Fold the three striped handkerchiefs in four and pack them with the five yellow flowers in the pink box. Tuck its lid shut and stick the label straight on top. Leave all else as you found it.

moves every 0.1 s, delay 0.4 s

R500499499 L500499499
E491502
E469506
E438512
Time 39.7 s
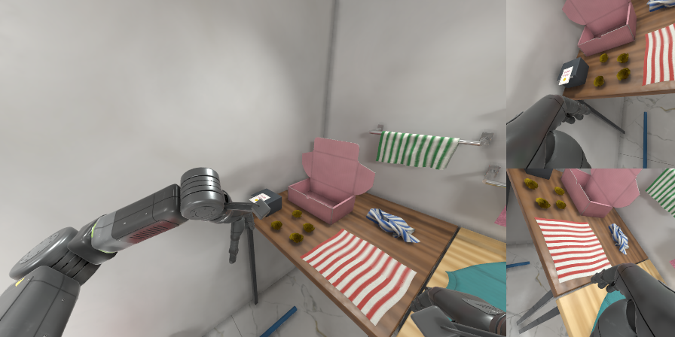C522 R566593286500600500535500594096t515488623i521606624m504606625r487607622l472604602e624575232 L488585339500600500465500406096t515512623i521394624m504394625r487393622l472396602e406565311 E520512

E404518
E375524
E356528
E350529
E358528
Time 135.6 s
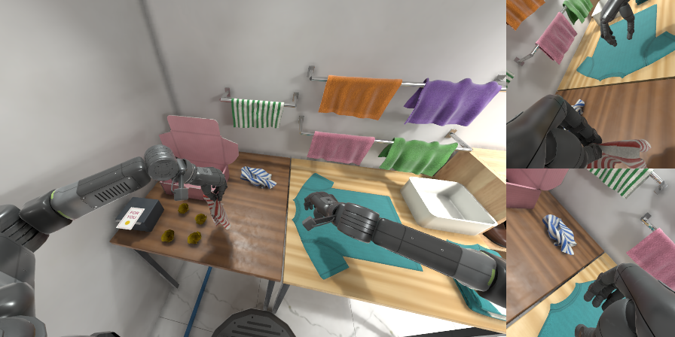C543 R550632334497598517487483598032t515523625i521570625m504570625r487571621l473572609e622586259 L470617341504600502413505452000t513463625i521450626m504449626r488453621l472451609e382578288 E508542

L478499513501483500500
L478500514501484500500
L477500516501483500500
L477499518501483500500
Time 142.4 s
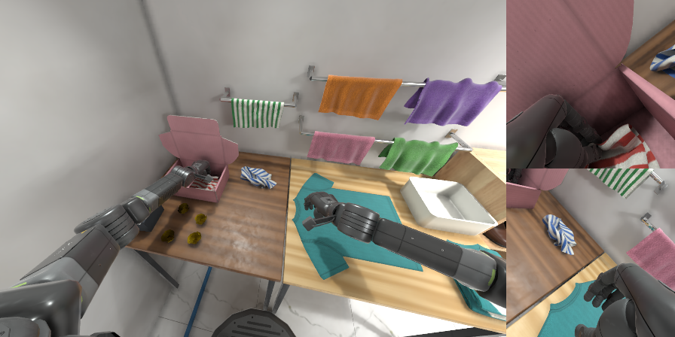C544 R550632334497598517487483598032t515523625i521570625m504570625r487571621l473572609e622586259 L443660411507594533480534408000t513463625i521450625m504449626r488453621l472451609e413598302 E508542

L499496498t502507499i499492499m500489500r500489500l501486500
L499496498t501508499i500488498m500490500r501491500
L500496499t500505500i500492500m500493500r500495500l501495499
L501496499m500495500
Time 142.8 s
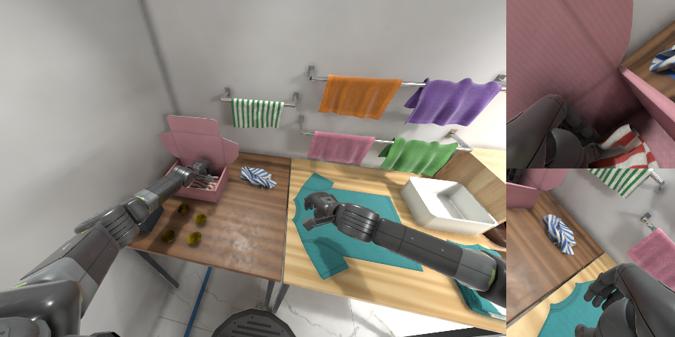C544 R550632334497598517487483598032t515523625i521570625m504570625r487571621l473572609e622586259 L443660411507594533480534408000t514463625i521449626m504447625r487449622l471447610e414598302 E508542

L500496499
L500496498m500499500
Lt500499500
L500497498m500503500
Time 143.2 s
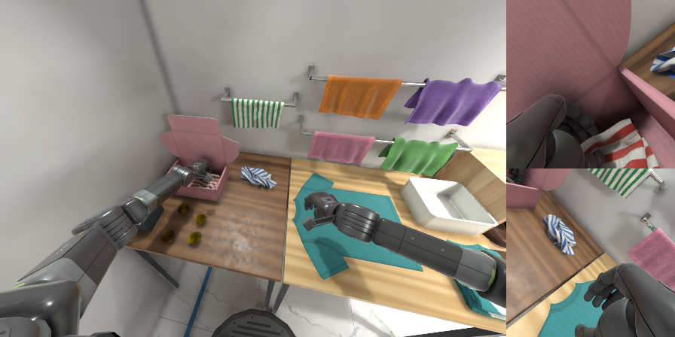C544 R550632334497598517487483598032t515523625i521570625m504570625r487571621l473572609e622586259 L443659411508594533480534408018t515470624i521437625m504435625r488437622l472435609e413598301 E508542

hold
hold
hold
hold
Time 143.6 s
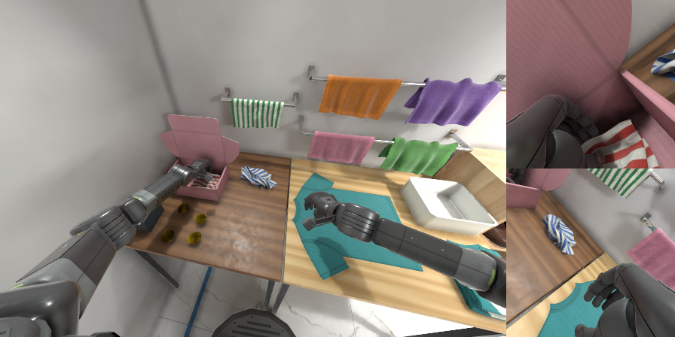C544 R550632334497598517487483598032t515523625i521570625m504570625r487571621l473572609e622586259 L443658410507594533480534408019t515470624i521437625m504434625r487436622l472434609e412598301 E508542

L500493499
L500487499499500501500
L499479498
L500473497498500501500
L499470495497500500500
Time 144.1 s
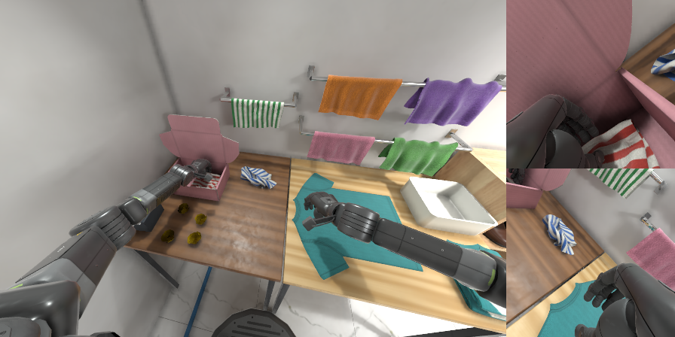C544 R550632334497598517487483598032t515523625i521570625m504570625r487571621l473572609e622586259 L443658410507594533480534408018t515469624i521437625m504436625r487436622l472434609e412598301 E508542

L500469493497500501500
L500470491497500501500
L502470489496500501500e485486498
L501471487496500500500
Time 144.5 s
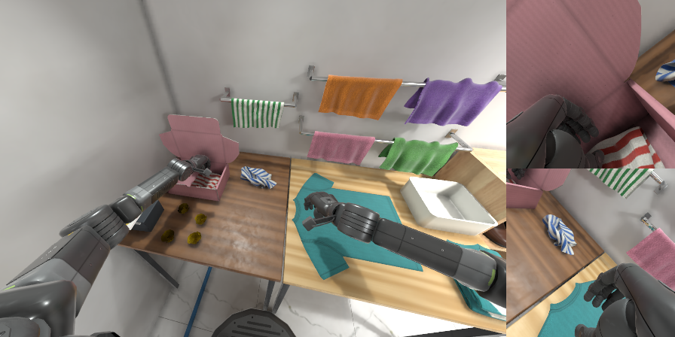C544 R550632334497598517487483598032t515523625i521570625m504570625r487571621l473572609e622586259 L443650409506595531480531407018t515469624i521437625m504436625r487436622l472434609e408596300 E508542

L502471484496500500500
L503473482496500500500
L503475482497500501500
L502480485497500501500
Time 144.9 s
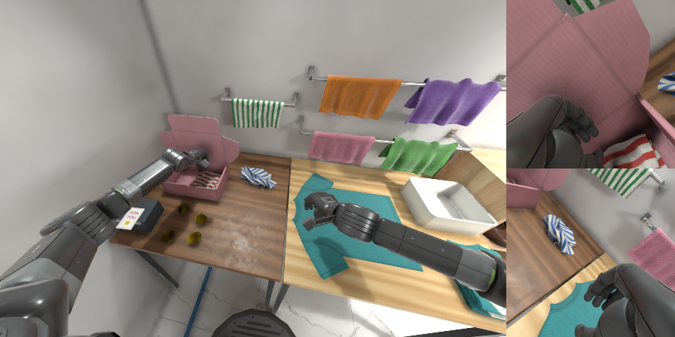C544 R550632334497598517487483598032t515523625i521570625m504570625r487571621l473572609e622586259 L443638406505596526479527406018t515469624i521437625m504436625r487436622l472434609e403592299 E508542

L502485488
L501491493
hold
hold
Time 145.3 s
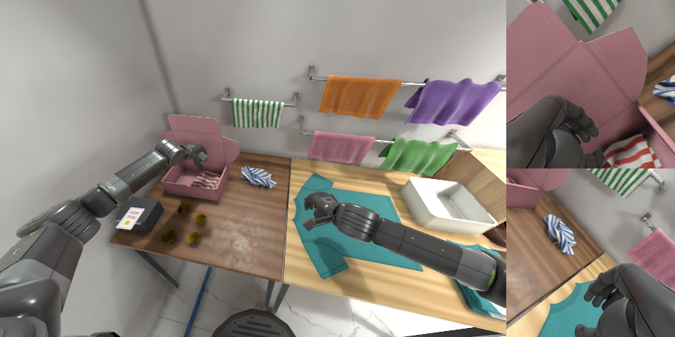C544 R550632334497598517487483598032t515523625i521570625m504570625r487571621l473572609e622586259 L444629399504597522480523405018t515469624i521437625m504436625r487436622l472434609e397587298 E508542

hold
Lt504499500i501496501
Lt527487497i502474501m500487504r500494501l500499500
Lt546468485i504446492m499455503r498473503l497490501
Lt545452469i504435477m500427489r496445495l491470496
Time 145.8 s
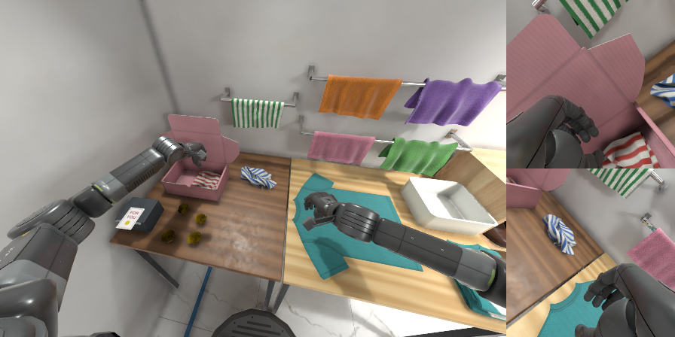C544 R550632334497598517487483598032t515523625i521570625m504570625r487571621l473572609e622586259 L444626397504598521479521404018t515469624i521437625m504436625r487436622l472434609e395586297 E508542

Lt520445458i503451474m500434479r496435481l488453483
Lt496455463m501457475r497448473l490457477
Lt488476480i501491492l496475482
Lt492493496i499501501m500494494
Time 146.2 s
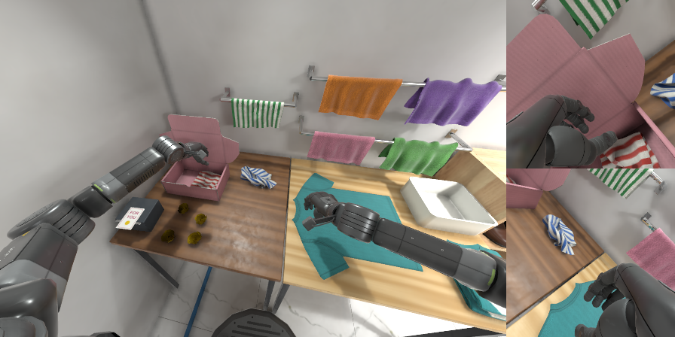C544 R550632334497598517487483598032t515523625i521570625m504570625r487571621l473572609e622586259 L444626397504598521479521404033t553450617i524396624m504406631r486419625l470428610e395586297 E508542

Lt498507507i494522518m499516510r500506505l500499499
Lt494521512i491555528m499570518r503549522l501516511
Lt483534511i492578520m501600486r506592503l510559513
Lt471543500i497568506m503581459r507589463l517578484
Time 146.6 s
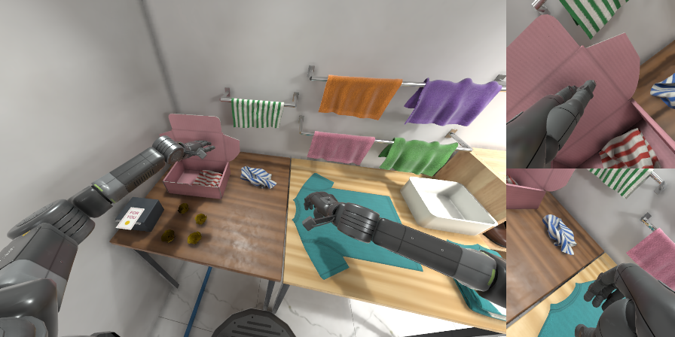C544 R550632334497598517487483598032t515523625i521570625m504570625r487571621l473572609e622586259 L444626397504598521479521404029t560399576i526360600m504350605r482356599l459380588e395586297 E508542

Lt472536494m502536457r505551451l514559460
Lt481523493r502513468l510522464
Li501505499
Lt495503496m500500495r500500494l501500495
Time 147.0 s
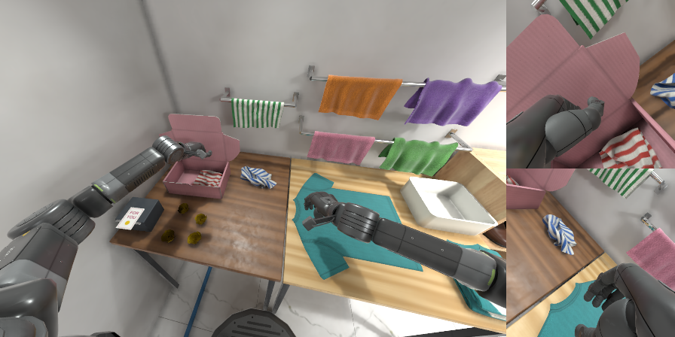C544 R550632334497598517487483598032t515523625i521570625m504570625r487571621l473572609e622586259 L444626397504598521479521404000t546424589i516427629m505439611r487431614l466421604e395586297 E508542

L500501500m500500496r500500495l500500496
L499505501t498501499i500501500
L498512503
L497518506501500499500
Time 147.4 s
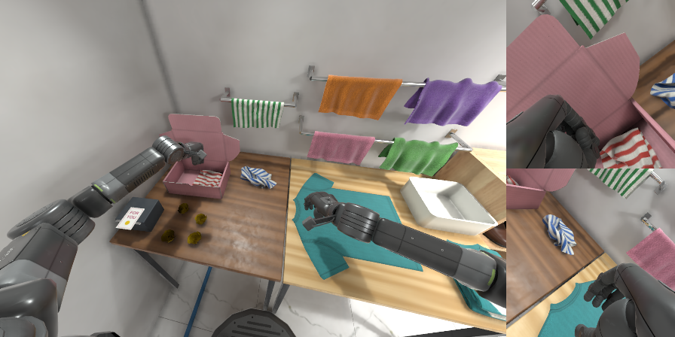C543 R550632334498598517487483598032t515523625i521570625m504570625r487571621l473572609e622586259 L444626397504598521479521404000t523454582i517451625m506456578r490460571l477461563e395586297 E508542

L497522508502500499500
L496525508503500500500
L497525508503500500500
L497525508
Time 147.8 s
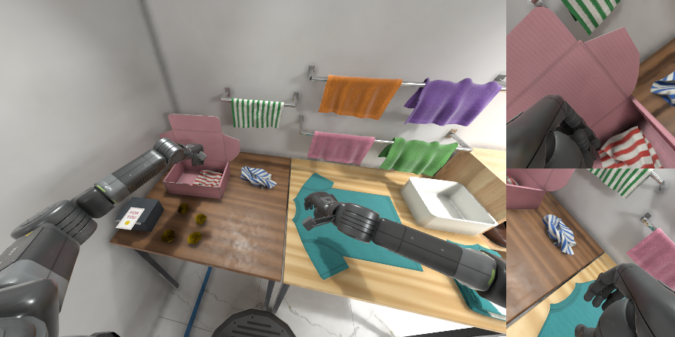C543 R550632334498598517487483598032t515523625i521570625m504570625r487571621l473572609e622586259 L443629398504598521479521404000t521455581i518452624m506456575r490460566l477461559e396587297 E508542

L497525508502500499500
L498526508
L499526508
L500524507
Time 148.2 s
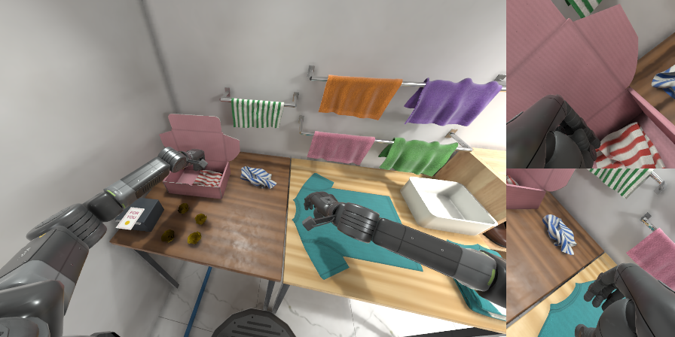C544 R550632334497598517487483598032t515523625i521570625m504570625r487571621l473572609e622586259 L442639402505597524479524405000t521456580i518453624m506456575r490460566l477461559e399591297 E508542

L500520506
L499516504
L499509503
L500504501
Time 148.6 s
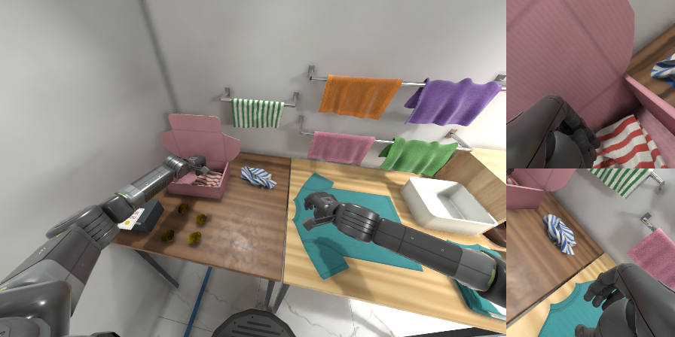C544 R550632334498598517487483598032t515523625i521570625m504570625r487571621l473572609e622586259 L441650406506597525480525405000t521456580i518453624m506456575r490460566l477461559e404594299 E508542

hold
hold
hold
hold
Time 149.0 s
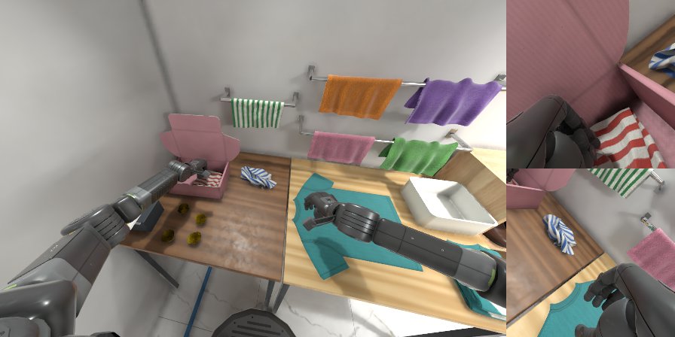C544 R550632334498598517487483598032t515523625i521570625m504570625r487571621l473572609e622586259 L441656407506597525480526405000t521456580i518453624m506456575r490460566l477461559e409596301 E508542

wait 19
L500499501
L501500502
L502502504
L502504504
L502506503500500501500
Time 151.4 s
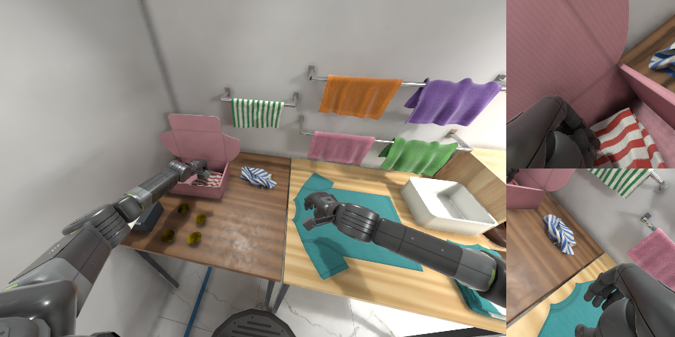C544 R550632334497598517487483598032t515523625i521570625m504570625r487571621l473572609e622586259 L441657408506597525480526406000t521456580i518453624m506456575r490460566l477461559e409596301 E508542

L500507501
L500507499
L499506499
L497504498499500500500
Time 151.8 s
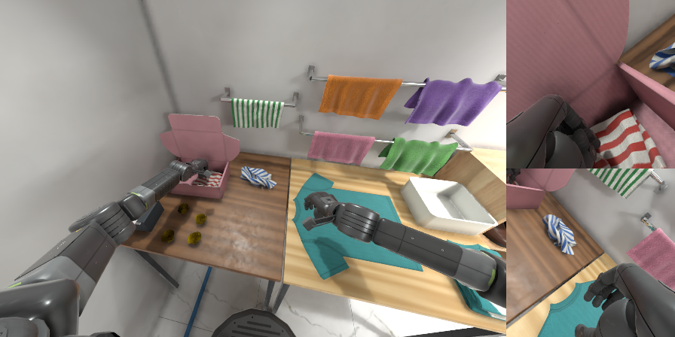C544 R550632334497598517487483598032t515523625i521570625m504570625r487571621l473572609e622586259 L442658409506597525480526406000t521456580i518453624m506456575r490460566l477461559e412596302 E508542

L494501498498500500500
L492499498497500500500
L491498498497500501500
L491498497496500501500
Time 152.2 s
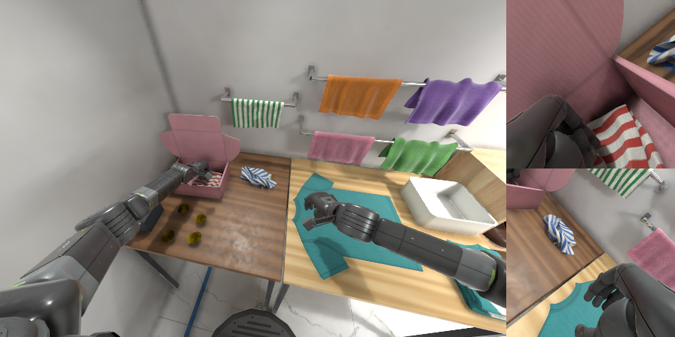C544 R550632334497598517487483598032t515523625i521570625m504570625r487571621l473572609e622586259 L441661409505597525479525405000t521456580i518453624m506456575r490460566l477461559e414596303 E508542

L491498496496500501500
L492499496495500501500e498492504
L493499495494500501500
L493498495494500501500
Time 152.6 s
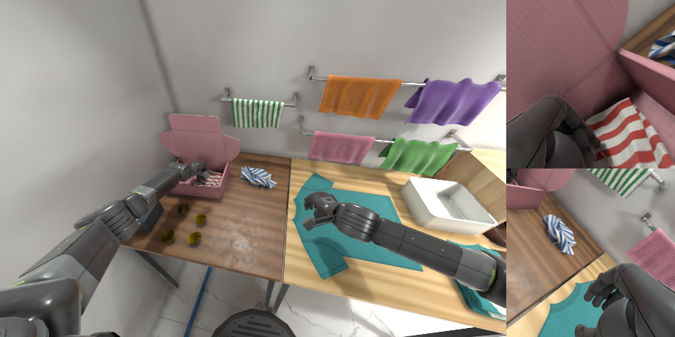C544 R550632334497598517487483598032t515523625i521570625m504570625r487571621l473572609e622586259 L438661409504598521479521405000t521456580i518453624m506456575r490460566l477461559e414595304 E508542

L494498495495500501500
L495498496496500501500
L497498496497500501500
L498499497
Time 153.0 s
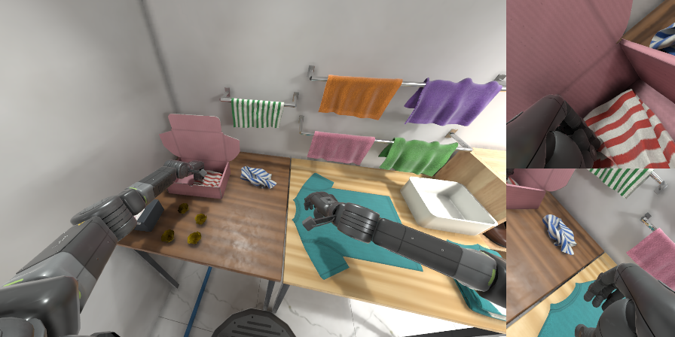C544 R550632334497598517487483598032t515523625i521570625m504570625r487571621l473572609e622586259 L435662407503599514479514403000t521456580i518453624m506456575r490460566l477461559e413593305 E508542

hold
hold
hold
L500498498498500500500
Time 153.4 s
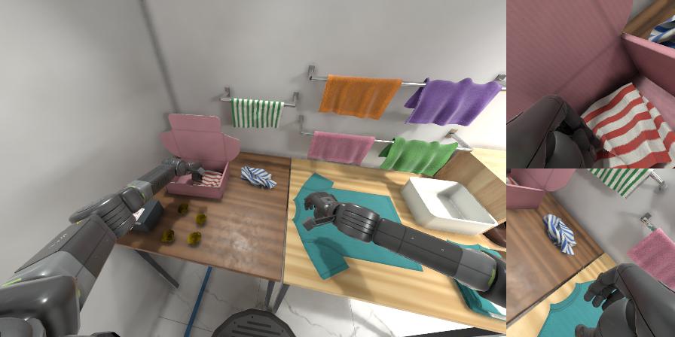C544 R550632334497598517487483598032t515523625i521570625m504570625r487571621l473572609e622586259 L433661406502600509479509403000t521456580i518453624m506456575r490460566l477461559e413592305 E508542

L500498496497500501500
L499498495496500501500
L498499493495500501500
L497499492494500501500
L498498492494500501500
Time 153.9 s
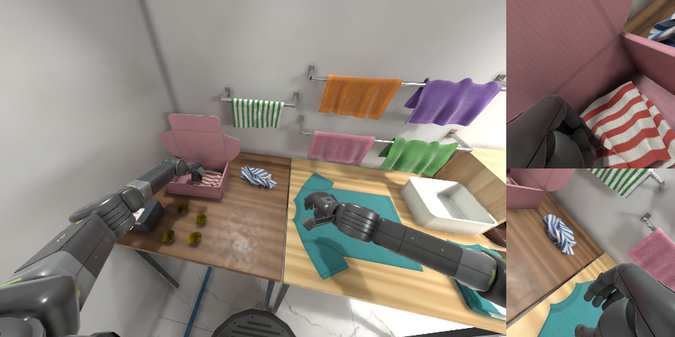C544 R550632334497598517487483598032t515523625i521570625m504570625r487571621l473572609e622586259 L433661405502600507479507403000t521456580i518453624m506456575r490460566l477461559e413591305 E508542

L498498493494500501500
L497498493494500501500
L497499492494500502500
L496499492494500502500
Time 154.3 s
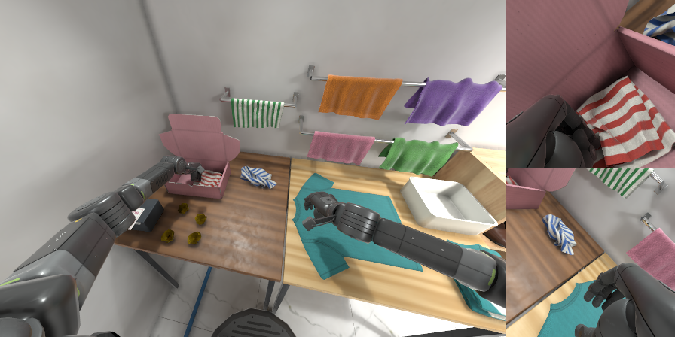C544 R550632334497598517487483598032t515523625i521570625m504570625r487571621l473572609e622586259 L432662403500600500479500402000t521456580i518453624m506456575r490460566l477461559e412590306 E508542

L496499493495500501500
L496499493496500500500
L495498493496500501500
L494498494496500501500
